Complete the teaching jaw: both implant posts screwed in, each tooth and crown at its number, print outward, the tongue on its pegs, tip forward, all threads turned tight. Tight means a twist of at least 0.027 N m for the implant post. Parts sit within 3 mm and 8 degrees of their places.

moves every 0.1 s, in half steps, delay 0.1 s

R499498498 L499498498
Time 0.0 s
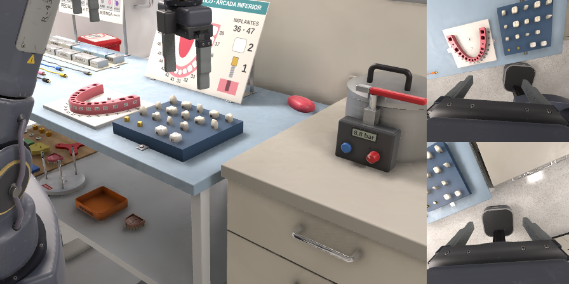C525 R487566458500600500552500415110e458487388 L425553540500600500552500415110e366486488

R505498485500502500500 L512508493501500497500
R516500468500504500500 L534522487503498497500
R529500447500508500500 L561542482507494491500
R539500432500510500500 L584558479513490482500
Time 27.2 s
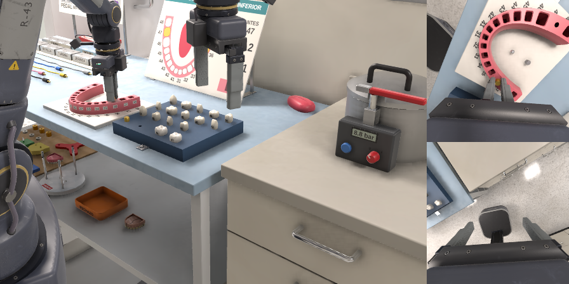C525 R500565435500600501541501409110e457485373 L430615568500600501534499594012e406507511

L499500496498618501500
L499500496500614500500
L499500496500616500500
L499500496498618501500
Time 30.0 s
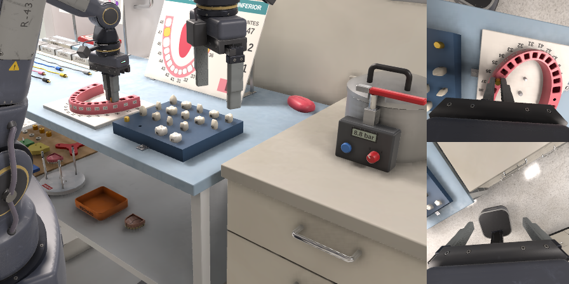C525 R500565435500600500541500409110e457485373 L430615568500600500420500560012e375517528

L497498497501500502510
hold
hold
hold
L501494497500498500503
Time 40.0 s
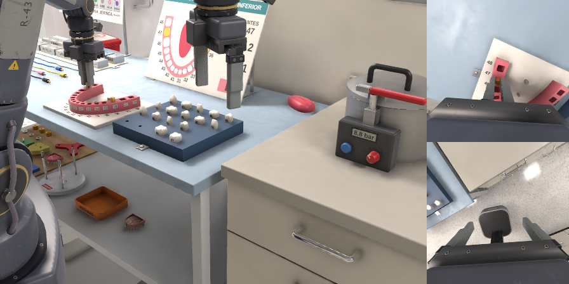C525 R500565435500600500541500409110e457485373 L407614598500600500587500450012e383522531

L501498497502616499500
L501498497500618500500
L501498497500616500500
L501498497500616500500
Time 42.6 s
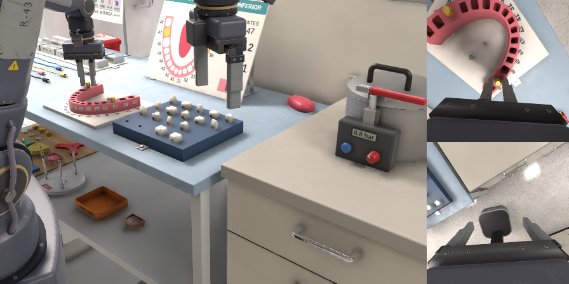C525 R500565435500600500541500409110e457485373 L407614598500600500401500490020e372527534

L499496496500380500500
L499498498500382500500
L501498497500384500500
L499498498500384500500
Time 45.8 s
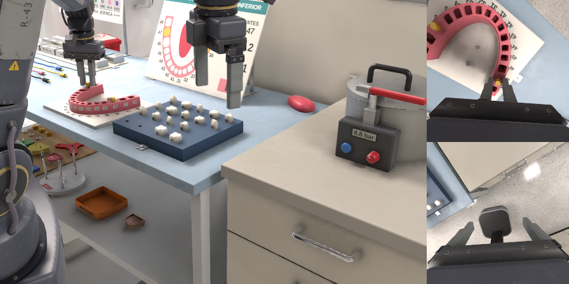C525 R500565435500600500541500409110e457485373 L407614598500600500402500522020e402524527

hold
hold
hold
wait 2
L499498498500546500500
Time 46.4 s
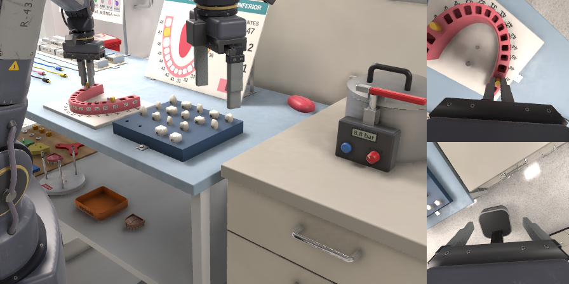C525 R500565435500600500541500409110e457485373 L407614598500600500403500522012e402524527

L499498498500592500500
L499498498502616499500
L499498498502616499500
L499498498500616500500
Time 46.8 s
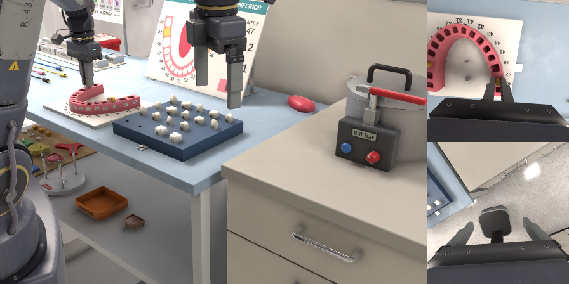C525 R500565435500600500541500409110e457485373 L407614598500600500434500575012e399523527

L499498498500618500500
L499498498500616500500
L499498498500616500500
L499498498500616500500
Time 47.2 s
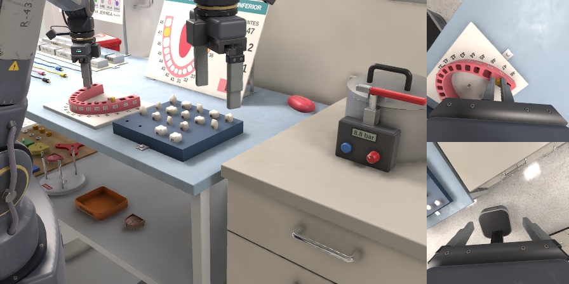C525 R500565435500600500541500409110e457485373 L407614598500600500510500599012e395522528

L499498498500618500500
L499498498500618500500
L499498498500616500500
L499498498500616500500
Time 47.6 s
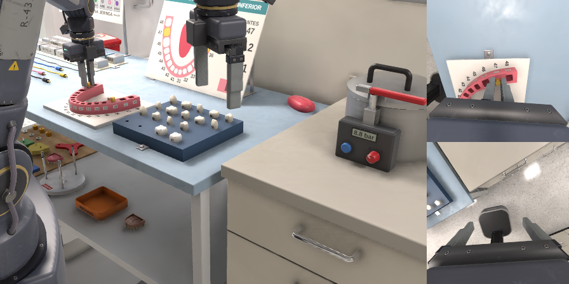C525 R500565435500600500541500409110e457485373 L407614598500600500575500566012e390522529

L499496498500616500500
L499496498500618500500
L499496498500618500500
L499496498500618500500
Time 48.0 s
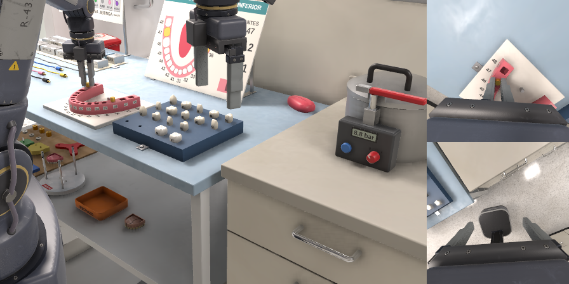C525 R500565436500600500541500409110e457485373 L407614598500600500600500491012e386522530

L499496498502616499500
L499496498502618499500
L499496498500618500500
L499496498500616500500
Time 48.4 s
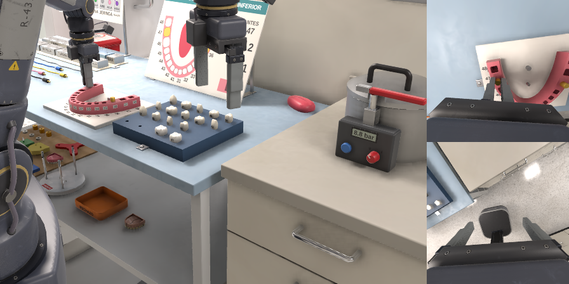C525 R500565435500600500541500409110e457485373 L407614598500600500550500413012e382523531

L499496498502616499500
L499496498502618499500
L499496498500616500500e477512506
L499496498500616500500
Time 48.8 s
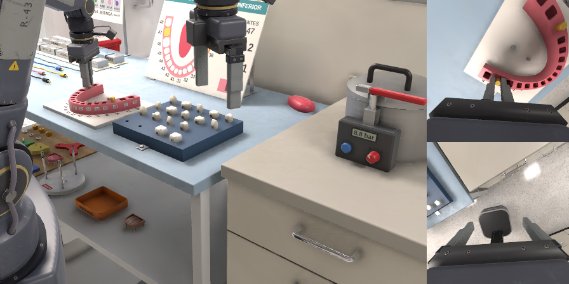C525 R500565435500600500541500409110e457485373 L407614598500600500470500405012e378524532

L499496498502616499500
L499496498502616499500
L499496498500616500500
L499496498500616500500
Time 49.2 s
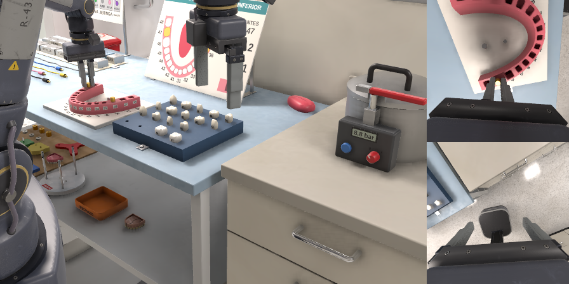C525 R500565435500600500541500409110e457485373 L407614598500600500409500458012e373526533

L499496498502610499510
L499496498502570499508
L499496498500528500500
hold
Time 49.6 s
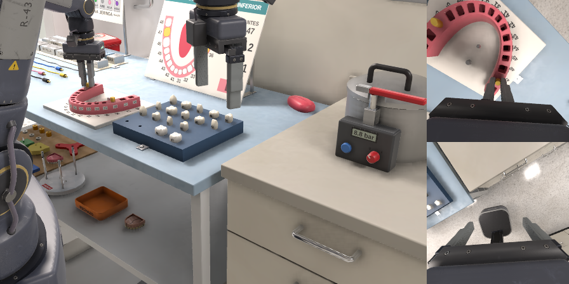C525 R500565435500600500541500409110e457485373 L407614598500600500402500519012e371528534

hold
hold
hold
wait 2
L500498496502454499500
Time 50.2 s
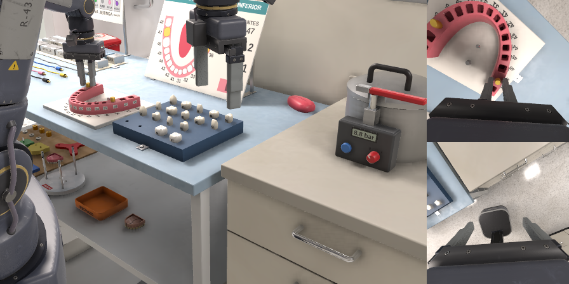C525 R500565435500600500541500409110e457485373 L407614599500600500402500519020e371528534

L500498496502408499500
L499496498500386500500
L499496498500382500500
L499498498500384500500
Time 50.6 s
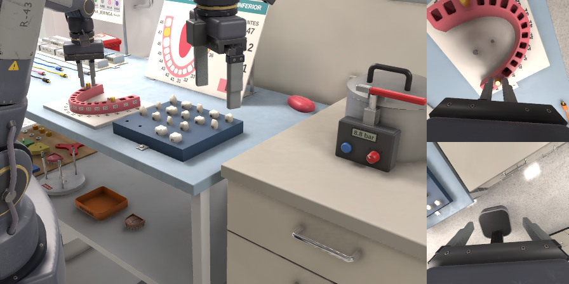C525 R500565435500600500541500409110e457485373 L407614598500600500402500478020e373526533

L499498498500382500500
L499498498500384500500
L499496498500384500500e514496497
L499496496500382500500
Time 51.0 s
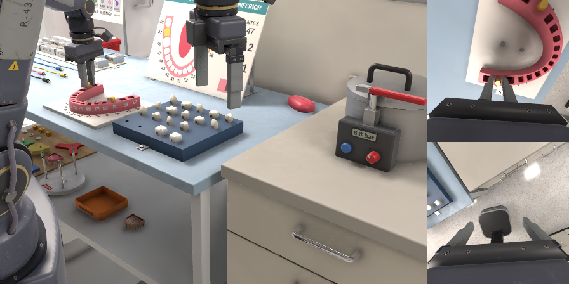C525 R500565435500600500541500409110e457485373 L407614599500600500450500413020e377525532

L499498496500384500500
L500498496500382500500
L499498498500382500500
L499496498500382500500
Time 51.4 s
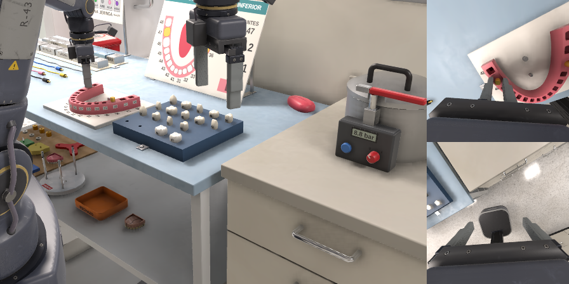C525 R500565435500600500541500409110e457485373 L407614598500600500540500408020e380523532

L499498498500382500500
L499498498500382500500
L499498498500384500500
L501496497500384500500
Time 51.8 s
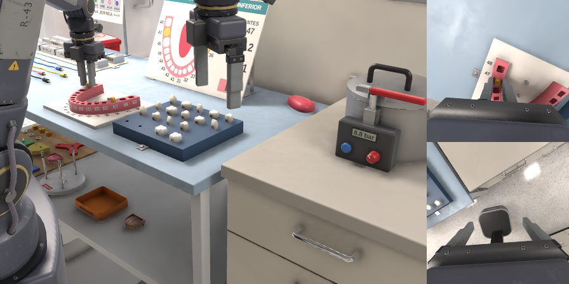C525 R500565435500600500541500409110e457485373 L407614598500600500595500469020e385522531

L499498496500384500500
L499498496502384499500
L499498496502384499500
L499496498500384500500
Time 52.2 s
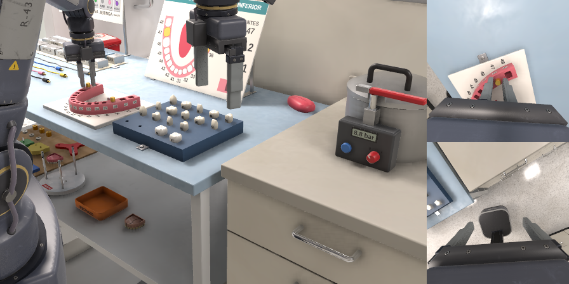C525 R500565435500600500541500409110e457485373 L407614598500600500587500549020e389522529

L499498498500384500500
L499498498500382500500
L501498497500384500500
L499496498500384500500
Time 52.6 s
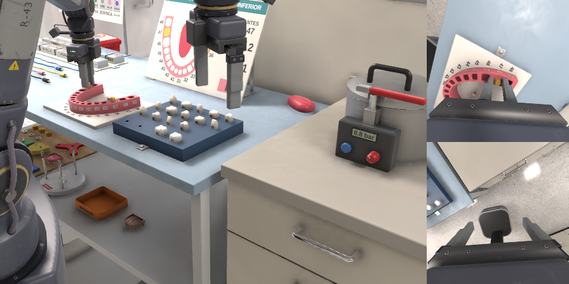C525 R500565436500600500541500409110e457485373 L407614598500600500522500598020e394522528

L499498498502384499500
L499498496502382499500
L499498496500384500500e516504496
L499496498500382500500
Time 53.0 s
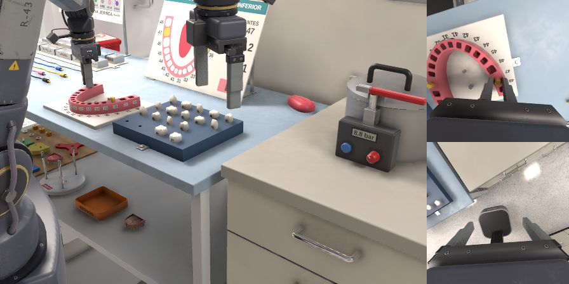C525 R500565435500600500541500409110e457485373 L407614598500600500443500582020e399523527

L499498498500390500500
L501498497500430500500
L499496498500472500500
hold
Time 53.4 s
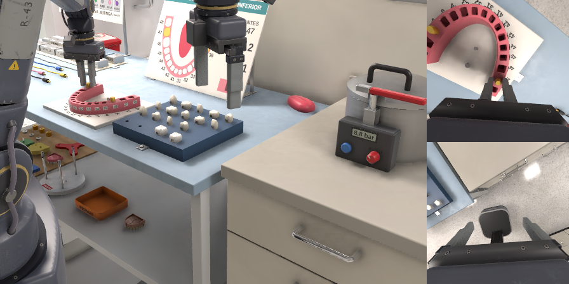C525 R500565435500600500541500409110e457485373 L407614598500600500403500524020e402524527

L499498496500500500480
hold
hold
hold
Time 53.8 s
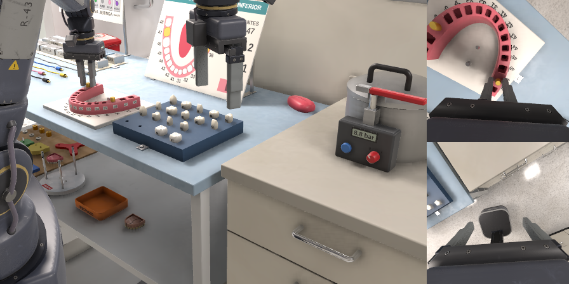C525 R500565435500600500541500409110e457485373 L407614598500600500402500522020e402524527

hold
hold
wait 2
L499498498502546499500
L499498498502592499500
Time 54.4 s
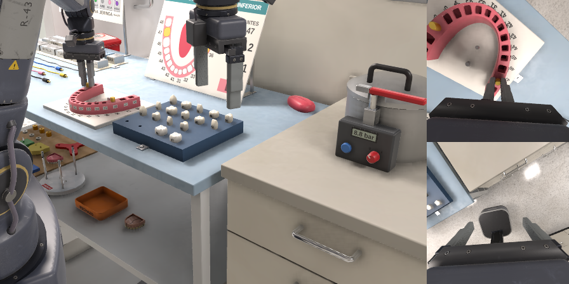C525 R500565436500600500541500409110e457485373 L407614598500600500402500522012e402524527

L499498498500618500500
L499498498500618500500
L499498498500618500500
L501498497500616500500
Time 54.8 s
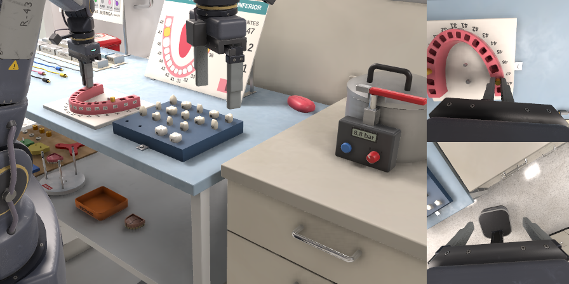C525 R500565435500600500541500409110e457485373 L407614598500600500442500582012e398522528

L501498497500616500500
L501498497500616500500
L501498497500616500500
L501498497500616500500
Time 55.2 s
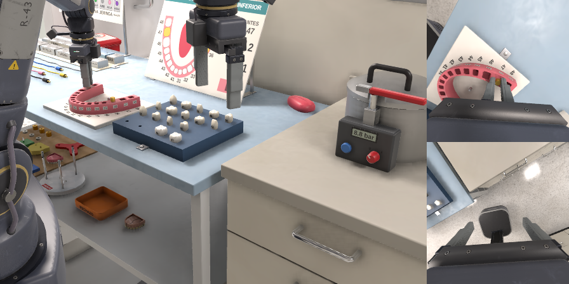C525 R500565436500600500541500409110e457485373 L407614598500600500511500599012e394522528

L501498497500618500500
L500498496500620500500
L500498496500618500500
L500498496498614501500
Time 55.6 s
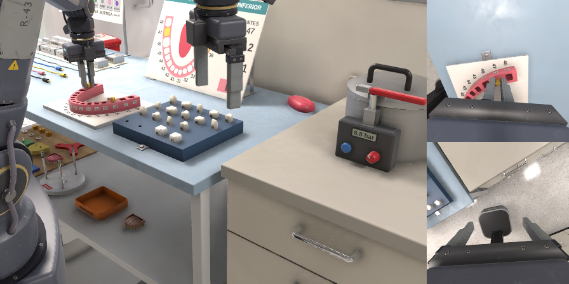C525 R500565436500600500541500409110e457485373 L407614599500600501587500549012e389522529

L500498496498616501500
L499498496500616500500
L499498496500616500500
L499498496500616500500
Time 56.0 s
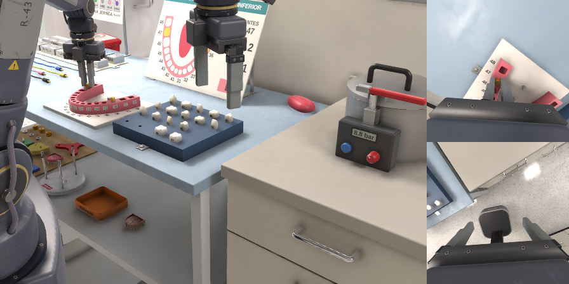C525 R500565436500600500541500409110e457485373 L407614599500600501595500469012e385522530

L499498496500618500500
L499498496500616500500
L499498496500618500500
L499498496501618502500
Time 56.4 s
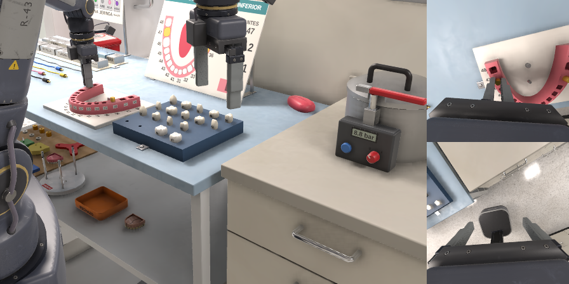C525 R500565435500600500541500409110e457485373 L407615599500600500541500409012e380523532

L499498496501618502500
L499498498500618500500
L499498498500618500500
L499498498500618500500e477514506
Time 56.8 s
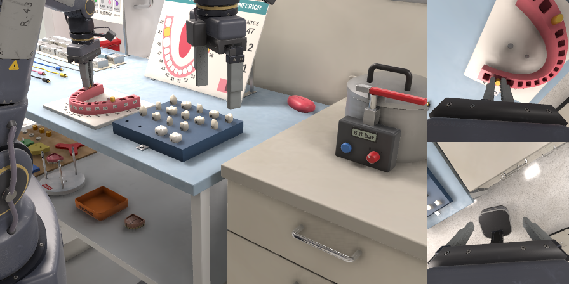C525 R500565435500600500541500409110e457485373 L407615598500600500470500404012e377525533

L499498498500616500500
L499498498500614500500
L499498498502608499500
L499496498502596499500
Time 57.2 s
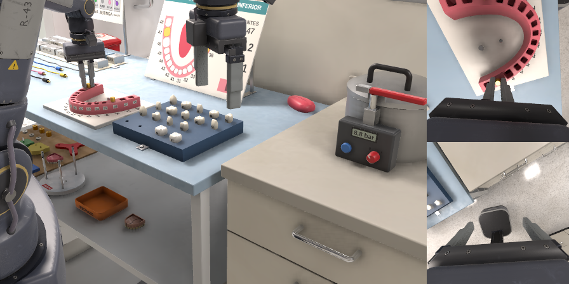C525 R500565435500600500541500409110e457485373 L407615598500600500409500458012e373527534

L499496498500578500500
L499496498500562500500
L499496498500544500500
L499496498502532499500e489510504
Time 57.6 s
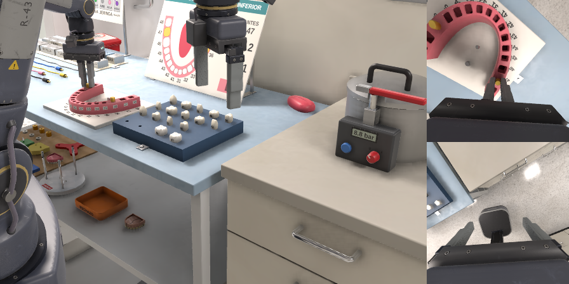C525 R500565436500600500541500409110e457485373 L407615598500600500403500525012e370528534

L499496498502520499500
hold
hold
hold
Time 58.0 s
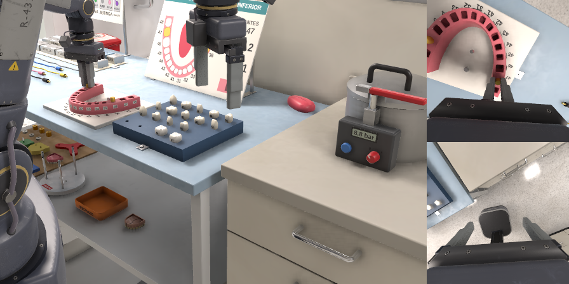C525 R500565435500600500541500409110e457485373 L407615599500600500408500540012e369529535

hold
hold
L499496496
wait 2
L500498494498508501500e482522509
L500498496498516501500e462542512
L500498496498518501500e457556516
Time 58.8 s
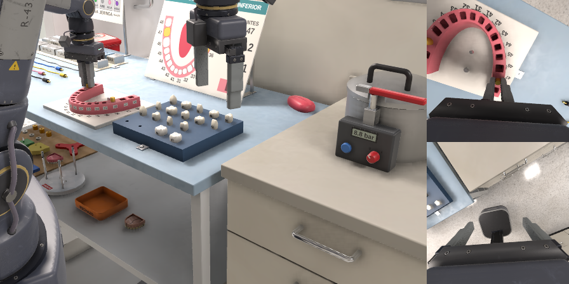C525 R500565436500600500541500409110e457485373 L407615599500600500409500541012e367530535

L499496496500514500500e461556515
L499496496499508498500
L499496498501504497500
hold
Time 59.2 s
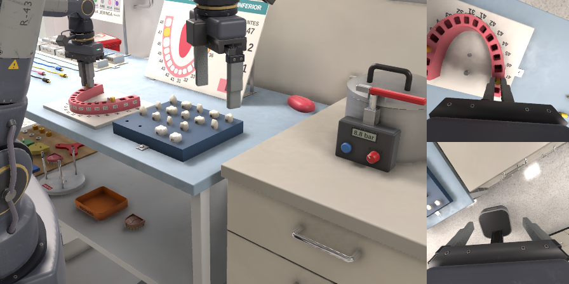C525 R500565436500600500541500409110e457485373 L407615598500600500413500550012e360540537

hold
L499496498500500500510
hold
hold
hold
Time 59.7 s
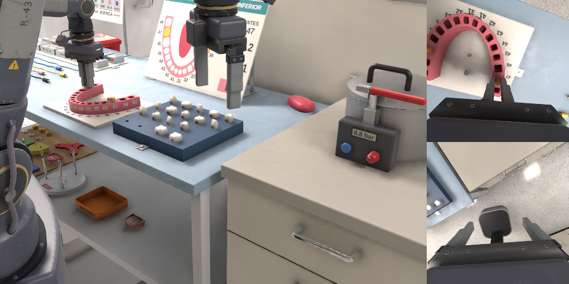C525 R500565435500600500541500409110e457485373 L407615598500600500414500550012e359540537

L500492496
L502468493500500500503
L510440486500498500500
L535428462500484500500e505460485
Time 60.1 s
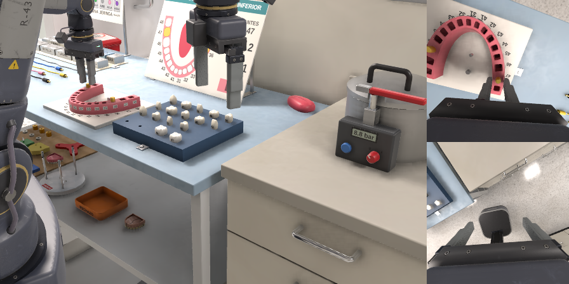C525 R500565436500600500541500409110e457485373 L407611598500600500414500550025e359538537

L562436432500470500500e511454483
L580458411500456500500e517454483
L589478401500444500500e527458486
L589494401498440501500
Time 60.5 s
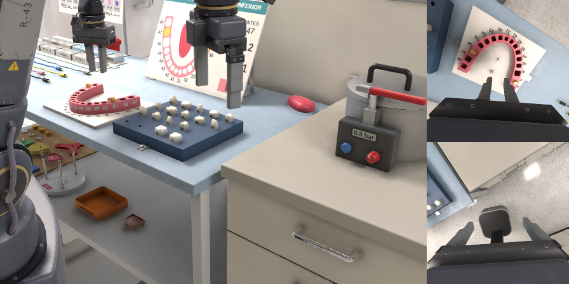C525 R500565435500600500541500409110e457485373 L420600584500600501404500529025e361529533

L593498399499438498500
L588498403500440500500
L591498400500438500500
L593496399500438500500e559488493
